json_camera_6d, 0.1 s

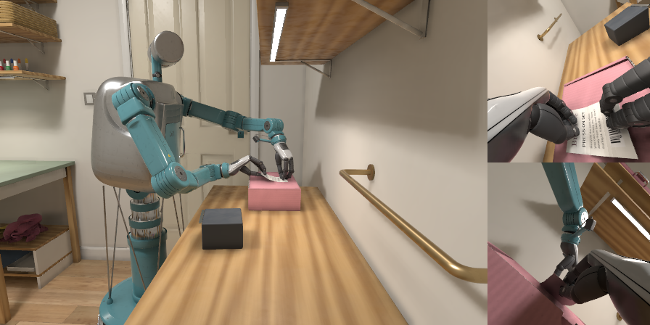R 78 43 1195, 88 48 4, 48 -86 -19, 0, tips 15 41 124, 20 51 126, 4 52 126. L 161 56 1190, -1 98 21, -48 -19 86, 3, tips 15 -37 125, 21 -56 125, 5 -55 125. Base. Camera 378, 0 -98 -19
{"right": {"position": [0.078, 0.043, 1.195], "rotation": [0.052, -0.185, 0.981, 0.478, -0.858, -0.187], "gripper": 0.000, "thumb": [0.015, 0.041, 0.124], "index": [0.020, 0.051, 0.126], "middle": [0.004, 0.052, 0.126]}, "left": {"position": [0.161, 0.056, 1.190], "rotation": [-0.876, 0.094, -0.472, -0.482, -0.192, 0.855], "gripper": 0.003, "thumb": [0.015, -0.037, 0.125], "index": [0.021, -0.056, 0.125], "middle": [0.005, -0.055, 0.125]}, "base": [0.000, 0.000, 0.000]}

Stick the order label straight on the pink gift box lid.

{"right": {"position": [0.078, 0.043, 1.194], "rotation": [0.052, -0.185, 0.981, 0.479, -0.858, -0.187], "gripper": 0.000, "thumb": [0.016, 0.049, 0.122], "index": [0.020, 0.045, 0.124], "middle": [0.004, 0.050, 0.125]}, "left": {"position": [0.161, 0.062, 1.192], "rotation": [-0.876, 0.092, -0.473, -0.482, -0.198, 0.854], "gripper": 0.005, "thumb": [0.015, -0.037, 0.124], "index": [0.022, -0.057, 0.125], "middle": [0.005, -0.058, 0.126]}, "base": [0.000, 0.000, 0.000]}
